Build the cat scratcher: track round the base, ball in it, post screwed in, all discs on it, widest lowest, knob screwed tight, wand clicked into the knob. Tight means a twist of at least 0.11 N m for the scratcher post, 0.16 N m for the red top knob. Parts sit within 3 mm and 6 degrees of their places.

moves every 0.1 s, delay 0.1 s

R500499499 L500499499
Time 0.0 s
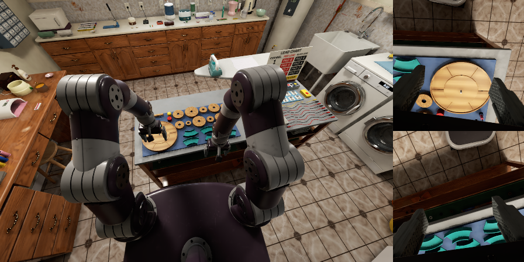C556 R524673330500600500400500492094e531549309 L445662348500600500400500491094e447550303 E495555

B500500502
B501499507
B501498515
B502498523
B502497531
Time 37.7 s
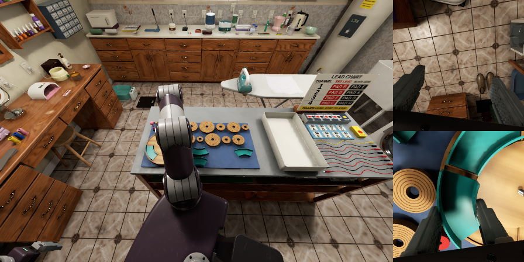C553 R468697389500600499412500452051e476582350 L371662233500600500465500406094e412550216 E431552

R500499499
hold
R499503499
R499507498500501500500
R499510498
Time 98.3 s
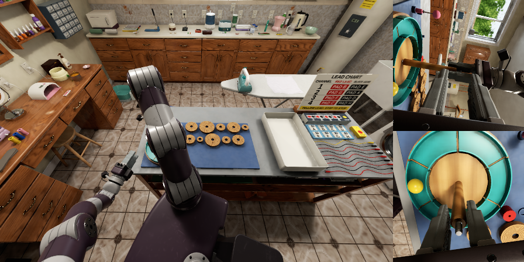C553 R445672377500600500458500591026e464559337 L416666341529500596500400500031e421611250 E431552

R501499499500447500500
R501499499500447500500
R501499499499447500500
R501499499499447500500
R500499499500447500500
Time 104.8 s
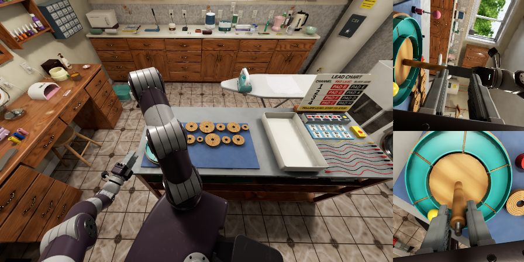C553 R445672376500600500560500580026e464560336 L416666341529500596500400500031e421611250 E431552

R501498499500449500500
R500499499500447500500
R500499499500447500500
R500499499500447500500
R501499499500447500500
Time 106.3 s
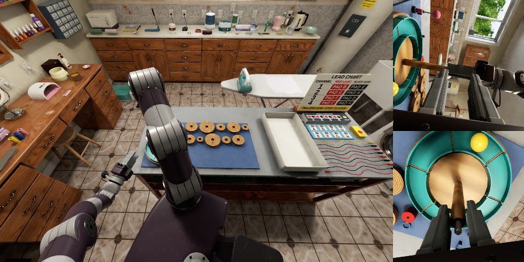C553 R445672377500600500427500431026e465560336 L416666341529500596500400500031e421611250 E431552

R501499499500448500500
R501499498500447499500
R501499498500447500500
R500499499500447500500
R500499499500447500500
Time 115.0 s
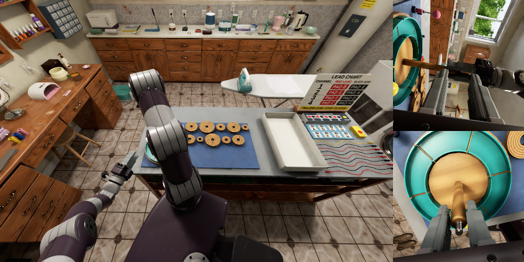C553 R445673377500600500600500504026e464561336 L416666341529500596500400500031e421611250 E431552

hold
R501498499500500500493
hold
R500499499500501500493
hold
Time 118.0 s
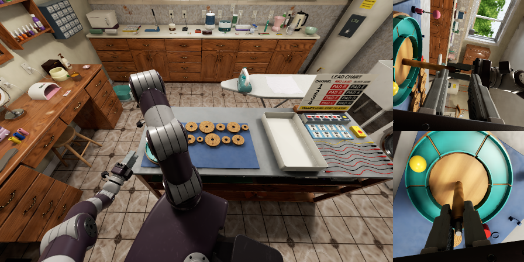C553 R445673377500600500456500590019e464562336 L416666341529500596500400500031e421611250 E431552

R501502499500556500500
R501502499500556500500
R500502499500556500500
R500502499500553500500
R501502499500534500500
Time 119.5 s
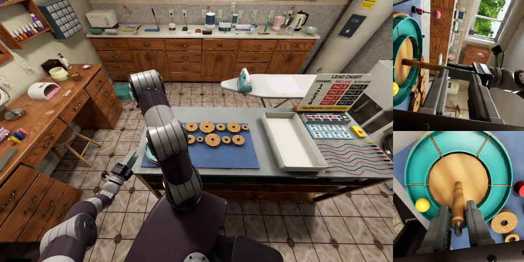C553 R445673377500600500505500600026e465562336 L416666341529500596500400500031e421611250 E431552

R500499499500445500500
R500499499500446500500
R501499499500446500500
R501499499500445500500
R501498498500445500500
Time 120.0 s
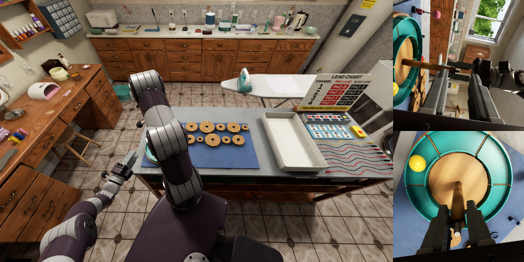C553 R445673377500600500423500564026e465562336 L416666341529500596500400500031e421611250 E431552

R500498498500445500500
R500499499499446500500
R501499499499446500500
R501499499500446500500
R501499499500445500500
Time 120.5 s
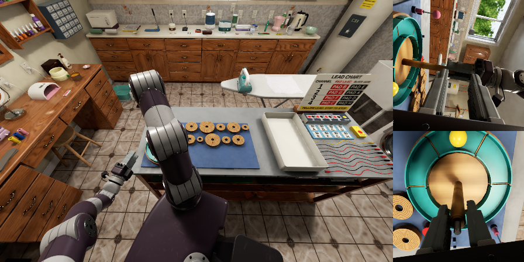C553 R445673377500600500405500468026e465562336 L416666341529500596500400500031e421611250 E431552

R500499498500445500500
R500499498500445500500
R501499499500446500500
R501499499500446500500
R501499499500445500500
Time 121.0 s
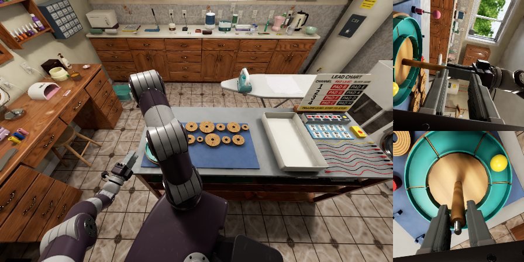C553 R445673377500600500478500402026e465562336 L416666341529500596500400500031e421611250 E431552

R500499499500445500500
R500498499500446500500
R501498498500446500500
R501499498500449500500
R501499499500468500500
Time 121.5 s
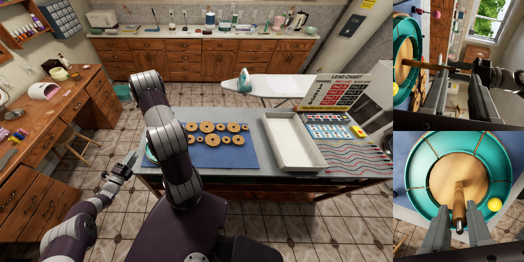C553 R445673377500600500572500430026e465562336 L416666341529500596500400500031e421611250 E431552

R500499499500488501500
hold
R501499499501501500493
hold
R501499498500500500500
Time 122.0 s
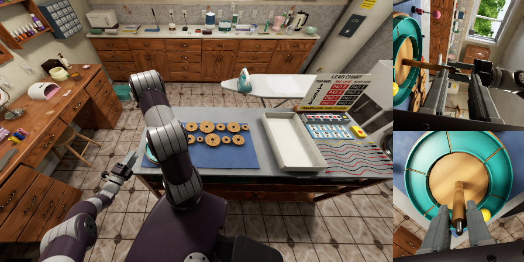C553 R445673377500600500584500445020e465562336 L416666341529500596500400500031e421611250 E431552

R500499499500500500493
hold
R500499499500500500493
R500499499500501500500
R500500499500508500500
R500501499500517500500
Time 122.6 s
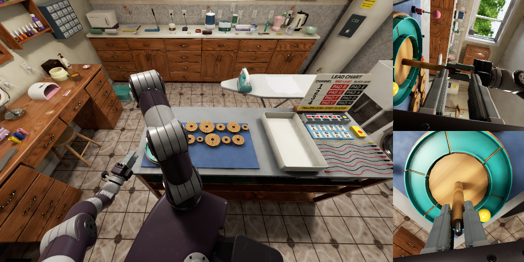C553 R445673377500600500581500441019e464562336 L416666341529500596500400500031e421611250 E431552

R500501499500531500500
R500502499500543500500
R500502499500549500500
R500502499500550500500
R500502499500550500500
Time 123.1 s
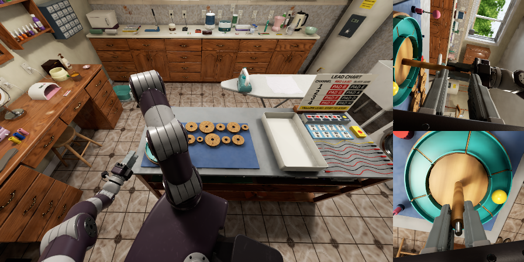C553 R445673377500600500519500402019e464562336 L416666341529500596500400500031e421611250 E431552

R500502499500550500500
R500502499500550500500
R500502499500551500500
R500502499500551500500
R500502499500550500500
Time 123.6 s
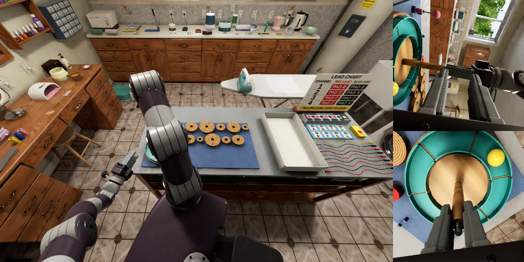C553 R445673377500600500432500427019e464562336 L416666341529500596500400500031e421611250 E431552

R500502499500550500500
R500502499500550500500
R500502499500550500500
R500502499500548500500
R500502499500535500500
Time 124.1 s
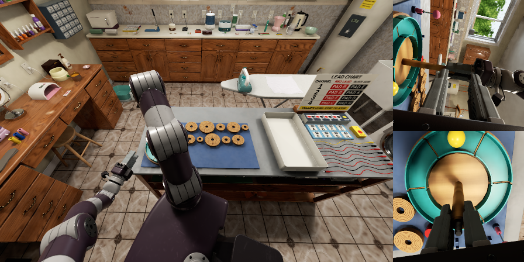C553 R445673377500600500401500515020e464562336 L416666341529500596500400500031e421611250 E431552

R500502499500520500500
R500502499500509500500
hold
hold
R500499499500500500500
hold
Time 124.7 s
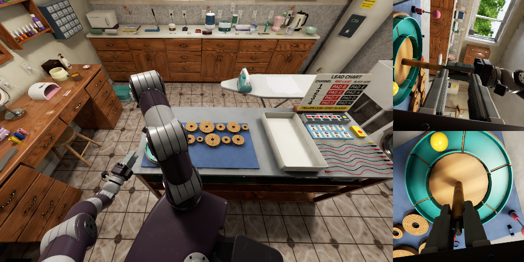C553 R445673377500600500403500526019e464562336 L416666341529500596500400500031e421611250 E431552

hold
hold
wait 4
R500499499500500500515
hold
hold
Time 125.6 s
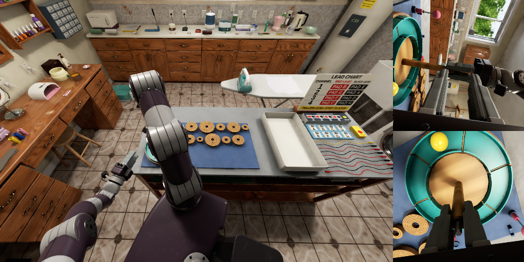C553 R445673377500600500403500526034e464562336 L416666341529500596500400500031e421611250 E431552

R501499498
hold
R501490498
R501478499501501500500
R505467502502499500500
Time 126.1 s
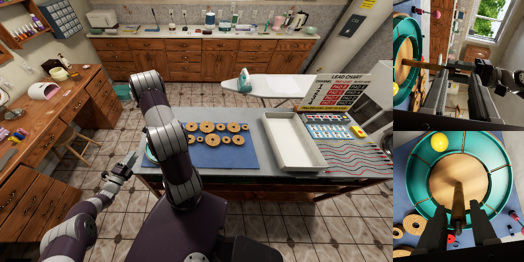C553 R445670377500600500403500526034e466559333 L416666341529500596500400500031e421611249 E431552

R511461505504495499523
R526470514507492499500
R544489525509490499500
R555506531510489500500
R557517532511488500500
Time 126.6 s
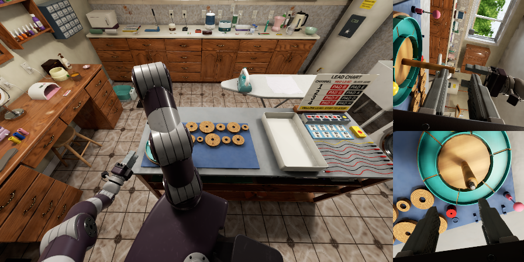C553 R459658386500599512401498514057e476553331 L416666341529500596500400500031e421611250 E431552

R555523531512487500500
R551527530513486501500
R550529529514486501500
R551529528514487501500
R551529527513487502500
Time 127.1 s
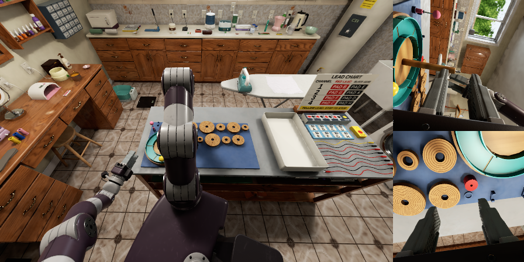C553 R486672402491594532401495488057e492566340 L416666341529500596500400500031e421611250 E431552

R551529528513487503500
R550530528513487504500
R550530529512487504500
R547529527511489504500
R542527523509491504500
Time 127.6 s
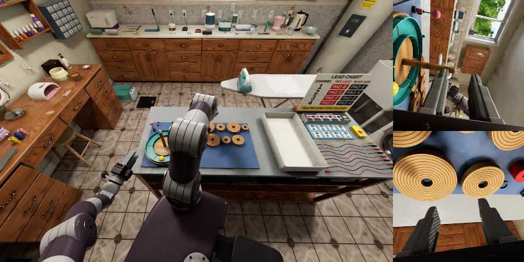C553 R512688418475585546408493463057e512595344 L416666341529500596500400500031e421611250 E431552

R534525518507493503500
R525524512506495503500
R515518506
R507509502502499500500
hold
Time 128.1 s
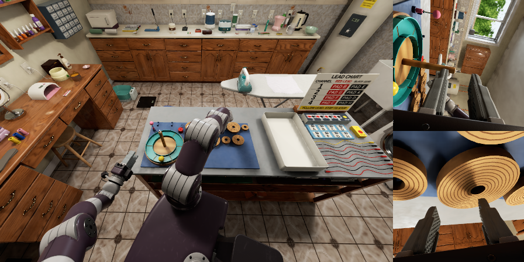C553 R526700425465579551412492452057e521613346 L416666341529500596500400500031e421611249 E431552

hold
R499499499501501500500
hold
R500499499
R499499498
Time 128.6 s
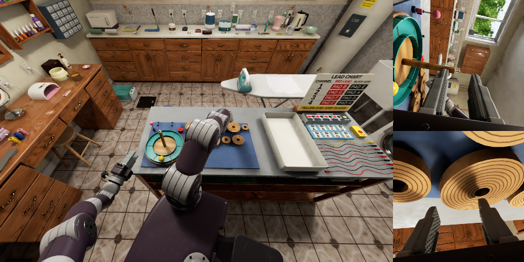C553 R526701426466578552412493453057e521613346 L416666341529500596500400500031e421611249 E431552

R497500497
R496502498
R498505499
R499506499
R500506499
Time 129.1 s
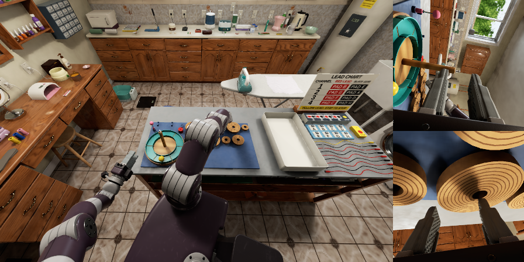C553 R525703425466579551412493453057e520615347 L416666341529500596500400500031e421611249 E431552

R500503499
R500501498
hold
hold
R500499499500500500497
hold
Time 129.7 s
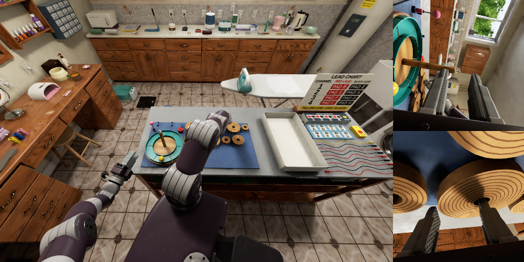C553 R525704425466578552412493453057e520616347 L416666341529500596500400500031e421611249 E431552

hold
hold
R500498498500500500497
hold
R500499499500500500497
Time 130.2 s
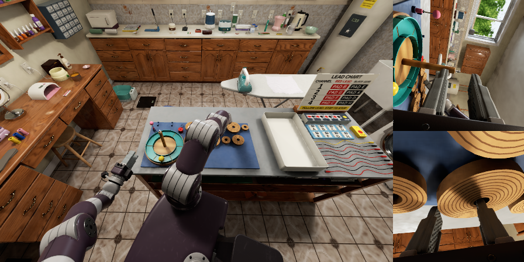C553 R525704425466579551412493453051e520615347 L416666341529500596500400500031e421611249 E431552

hold
R500499499500500500497
hold
hold
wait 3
R500488499 L508496504
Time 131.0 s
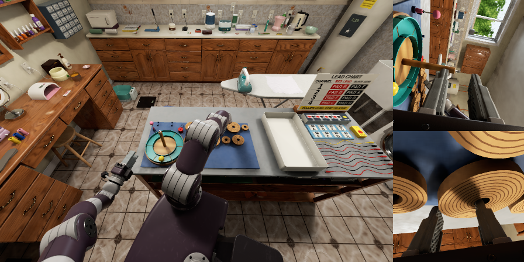C553 R525704425466579551412492453048e520616347 L416666341529500596500400500031e421611249 E431552

R498477498500499500500 L517492511
R493467495500497500500 L525489515
R486462491500494500500 L529488517
R472460485500491500500 L530487518
R459461479500488501500 L529487518
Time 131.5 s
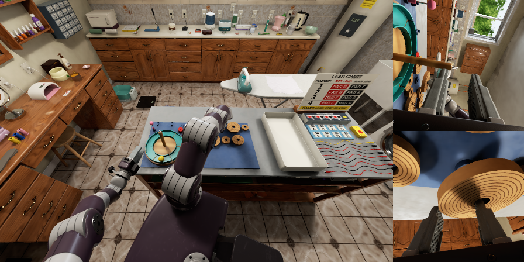C553 R520690423463579550415493448048e516600343 L427661349529500596500400500031e429607253 E431552

R452463476500486501500 L525488515
R450464474499485500500 L520490512501500501500
R450464473499484500500 L511495506
R449464473499484501500 L504498501
R450464474499484501500
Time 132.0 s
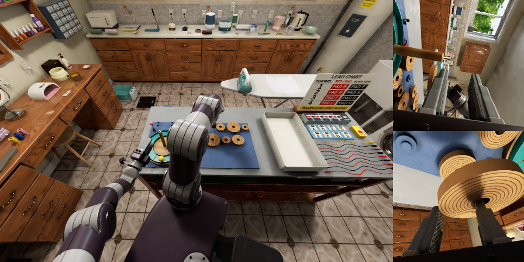C553 R493669409451579538433494426048e504580335 L437657355529500596501400499031e434606256 E431552

R449465473499483501500
R448468472499484501500
R447473471499485501500
R447481471499486501500
R447489472500487501500
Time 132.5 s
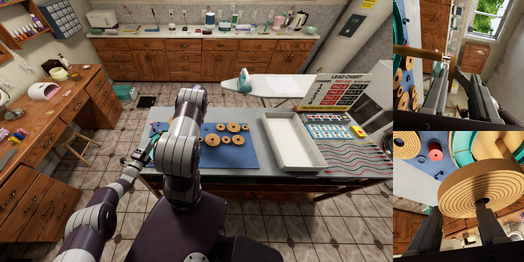C553 R468655397444579524453493412048e492568325 L437657356529500596500400499031e435606256 E431552

R453495475500491501500
R461498478499494501500
R472501484
R481503489
R491502493
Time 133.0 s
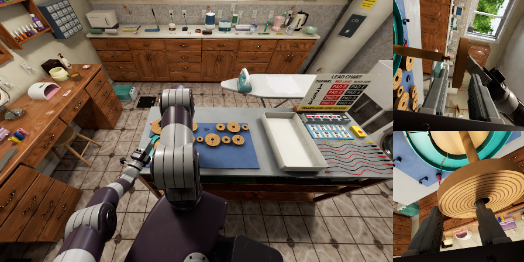C553 R447654386441579517463493407048e486566321 L438657356529500596500400499031e435606256 E431552

R497500496
hold
hold
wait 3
L501498498
hold
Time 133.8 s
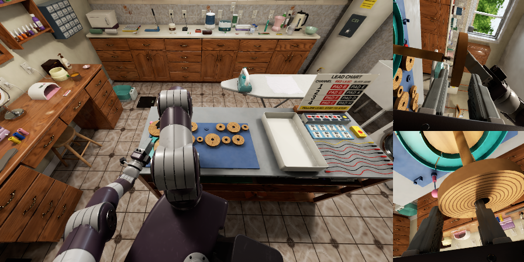C553 R446655385441579517463492407048e485566321 L438657355529500596500400499031e435606256 E431552

hold
L500499498
hold
L502499504
L505499514
R500498499501500499500 L507499520499499500497
L508499521
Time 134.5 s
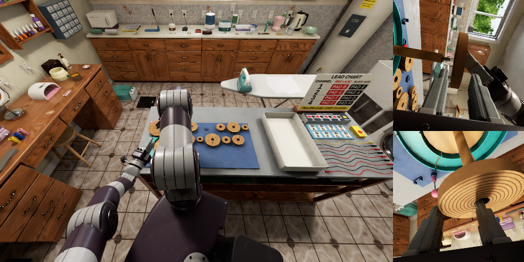C553 R446655385441579517463493407048e485566321 L439657360529500596500400500031e436608259 E431552

L507499517500500500500
L505499511500500500497
L503499506
hold
R501499499
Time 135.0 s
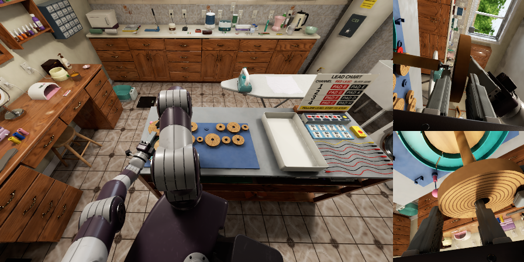C553 R445655385441579518463493407048e485566320 L441657367529500596500400500025e437611261 E431552

L500498499501500500497
hold
L500498499500500500497
L501499498
L501499498500500500497
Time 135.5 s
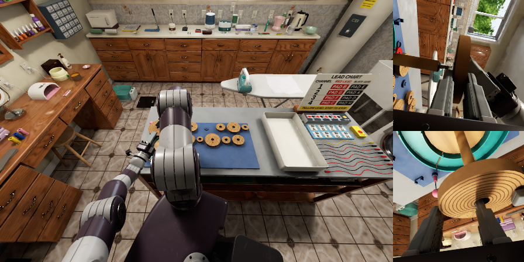C553 R446655385441579518463493407048e485566320 L441657367529500596500400500019e437611261 E431552

hold
L500498499500500500497
hold
R500499498500500500509
hold
L501500499
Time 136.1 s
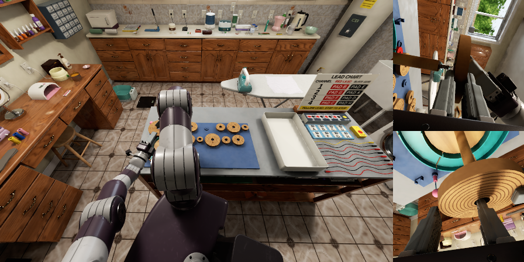C553 R445655385441579517463493407057e485566320 L441657367529500596500400500015e437611261 E431552

L502506498
L502512498
L501513498
L501510499
L500504499
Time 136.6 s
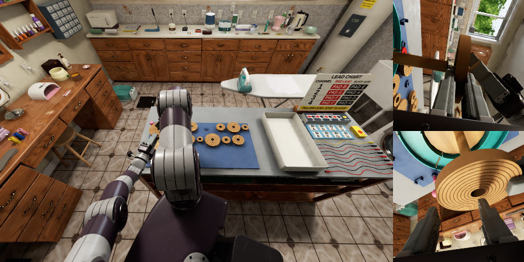C553 R445655385441579517463493407057e485566320 L442662367529500596500400500015e437615262 E431552

hold
L500499498
hold
L501499498500500500495
L501499498
L500500498
L500501498
